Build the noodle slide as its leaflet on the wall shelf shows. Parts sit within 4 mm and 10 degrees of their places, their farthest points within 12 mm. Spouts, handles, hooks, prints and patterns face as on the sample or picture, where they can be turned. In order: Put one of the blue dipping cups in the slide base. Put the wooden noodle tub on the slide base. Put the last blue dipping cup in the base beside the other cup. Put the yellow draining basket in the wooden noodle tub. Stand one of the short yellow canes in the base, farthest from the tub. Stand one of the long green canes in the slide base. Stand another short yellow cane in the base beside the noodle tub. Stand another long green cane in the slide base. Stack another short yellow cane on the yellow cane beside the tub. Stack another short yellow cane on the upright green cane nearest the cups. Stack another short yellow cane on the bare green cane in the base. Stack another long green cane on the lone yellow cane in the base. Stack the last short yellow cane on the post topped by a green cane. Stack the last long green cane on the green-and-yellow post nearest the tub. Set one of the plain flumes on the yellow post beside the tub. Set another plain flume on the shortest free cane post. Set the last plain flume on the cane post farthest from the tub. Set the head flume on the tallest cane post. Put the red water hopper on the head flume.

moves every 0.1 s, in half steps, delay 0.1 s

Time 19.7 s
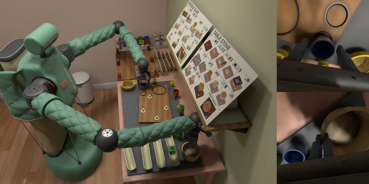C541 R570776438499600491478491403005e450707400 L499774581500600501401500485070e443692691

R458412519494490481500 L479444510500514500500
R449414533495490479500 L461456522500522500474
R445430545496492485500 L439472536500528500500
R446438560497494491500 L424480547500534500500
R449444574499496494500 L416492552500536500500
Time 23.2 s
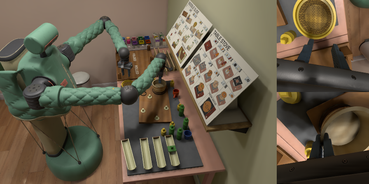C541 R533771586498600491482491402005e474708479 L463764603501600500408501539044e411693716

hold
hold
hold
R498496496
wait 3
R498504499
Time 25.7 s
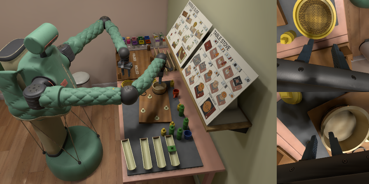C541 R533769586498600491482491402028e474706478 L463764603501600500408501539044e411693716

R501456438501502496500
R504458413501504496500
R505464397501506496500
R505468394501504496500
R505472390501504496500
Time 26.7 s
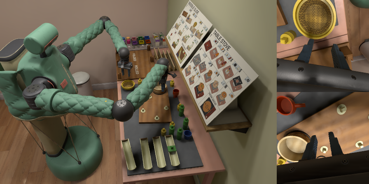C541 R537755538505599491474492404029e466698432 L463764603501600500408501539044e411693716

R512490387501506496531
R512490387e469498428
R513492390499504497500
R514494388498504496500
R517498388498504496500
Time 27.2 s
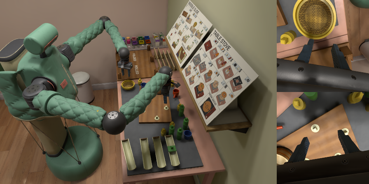C541 R540753509508599491470493405070e457696411 L463764603501600500408501539044e411693716

R520500390499504497500
R521502391499506497500
R523504392501506498500
R526508394501506498500
R529512394503506499500
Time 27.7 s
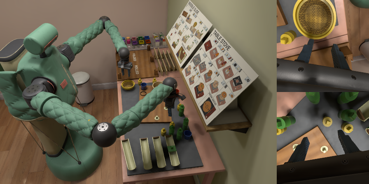C541 R545754483510599490466494406070e449698399 L463764603501600500408501539044e411693717

R537518400503508502500
R546522405505510506500e502514501
R551530429508512513500 Le511500495
R556536446512514518500e534532545
R555538477515516520500
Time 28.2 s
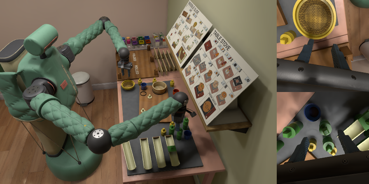C541 R557761457502600495458496409070e447701396 L463764603501600500408501539044e410693717

R549548495516516523500
R539532510514514519500
R526526515511514515500
R515516513508510510500
R507510507505506506500
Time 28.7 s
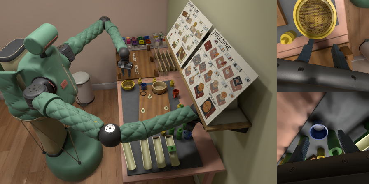C541 R568771457485598509446499416070e457710411 L464764603501600500408501539044e410694717

hold
hold
R498496499
hold
R498500499
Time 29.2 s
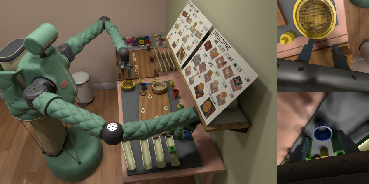C541 R569772458483598511445500417070e457710412 L463764603501600500408501539044e410694717

R496510499
R493524503
R491538503
R489546505
R491538503
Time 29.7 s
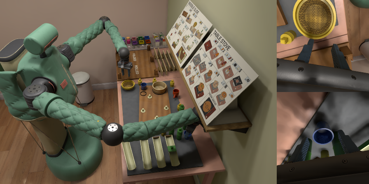C541 R568778458483598511445500417070e457714412 L463764603501600500408501539044e410694717

R494522501
R496508499
hold
hold
R497496498500500500476
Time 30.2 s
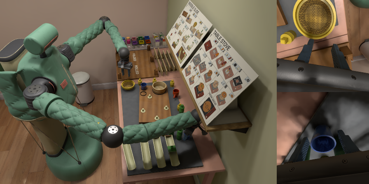C541 R567783459483598511445500417070e457716411 L463764603501600500408501539044e410694717

hold
hold
R498498499
R498496499
R498486499501500498496
R498472499
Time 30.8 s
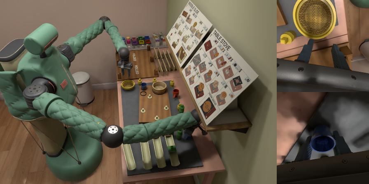C541 R567783459483598511445500417049e457715411 L463764603501600500408501539044e410694717

R504456498503502492500
R511446498506506485500
R517440497510508475500
R516440501512510469500
R504442508512512469500
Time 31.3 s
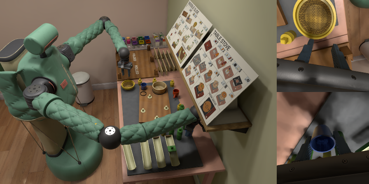C541 R570771459497599516442511419049e452711403 L463764603501600500408501539044e410694717

R493440517510512471500
R475442529508512474500
R460442541508514478500
R447448553505514486500e481486475
R436456561503514492500e490480486
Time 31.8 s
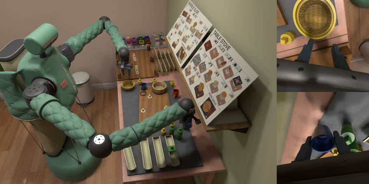C541 R565756466523595521438531428049e442707390 L463764603501600500408501539044e410694717

R430468571500512500500 L498498499
R426476576498512506500
R425482584499510512500
R427490586500510514500
R428496587500508514500
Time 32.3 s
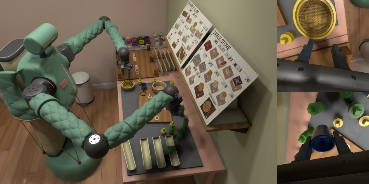C541 R547750487522596518429528435049e443703391 L463764603501600500408501539044e411694717

R430500588499508516500
R432504589499508516500
R431510591500506517500e537502552
R433514590501506516500
R436514590500506514500
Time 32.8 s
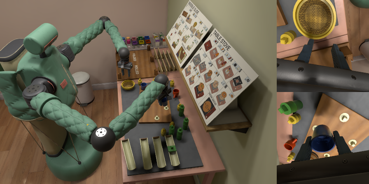C541 R530752510509598516422517440049e450702401 L463764603501600500408501539044e411694717

R436518590501506513500
R439524589501506513500
R439528592501506513500
R443528590500506510500
R443532590502506508500
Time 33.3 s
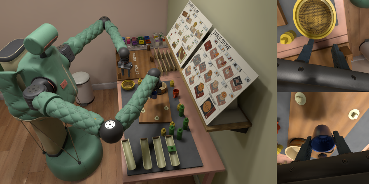C541 R515758535499599516417508445049e459706414 L463764603501600500408501539044e411694716

R443536590502506508500e532524570
R446538586502506508500
R452536581502506508500
R458534568501506506500
R467526555502504504500
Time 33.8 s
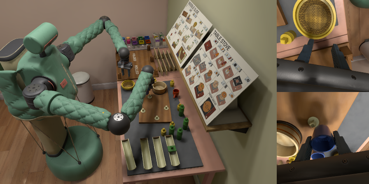C541 R501769558492598517414502450049e465711430 L463764603501600500408501539044e411693716

R478518536501502503500
R485512521
hold
R497498501
hold
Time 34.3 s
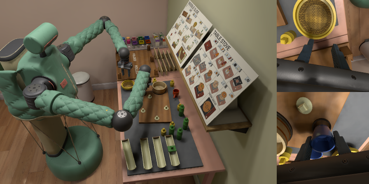C541 R497773565491598517413500451049e467714435 L463764603501600500408501539044e411693716

R498496499
R498498499
R498504499
R499512497
R499518497
R498520499
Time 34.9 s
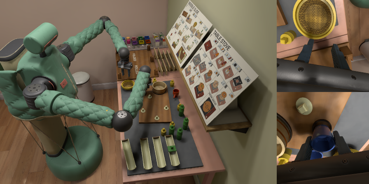C541 R498775565491598517413500451049e467715435 L463764603501600500408501539044e411693716

R498516499
R498508499500500500521
hold
R497498498
hold
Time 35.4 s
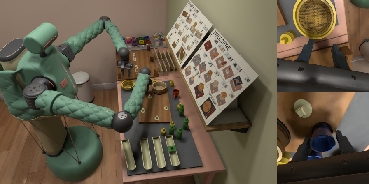C541 R498778565491598517413500451070e467717435 L463764603501600500408501539044e411693716

R498496499
R499486497
R502474494 L499496497
R502456489 L504494491
R506444485498500499500 L510494482
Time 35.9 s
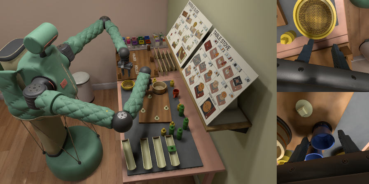C541 R498774564491598517413500451070e467714434 L464764602501600500408501539044e412693716

R515442467497502498500 L524490468
R529448447493502495500 L536488454
R541462426489502495500 L546492444
R548470412487500494500e489464466 L548498441
R550478406487500494500 L542508449500500500500e563496454
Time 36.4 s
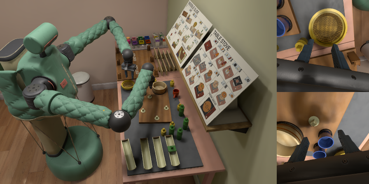C541 R506763550494599510412500452070e464705426 L474763591500600500408500539044e426691706

R553484401487502494500 L532516461e551498457
R554490404488502492500 L520514475
R554494404488502492500 L510512485
R553494405488502492500
R551500404489502495500
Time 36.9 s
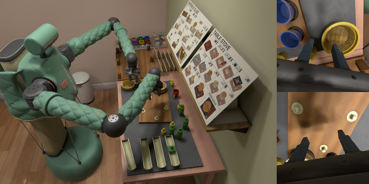C541 R521761524501600500412500453070e459700414 L479767585500600500408500539044e433690700

R553504401489502495500
R555506402489500495500e487496477
R554510404488500492500
R553512405488502492500
R549518407489502495500
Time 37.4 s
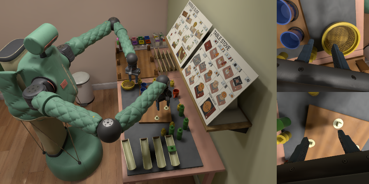C541 R535763499506599490411500454070e453698405 L479767585500600500408500539044e433690701

R547518414491502496500
R537518428492500494500
R530514443493500495500
R520510460495500497500
R511506476
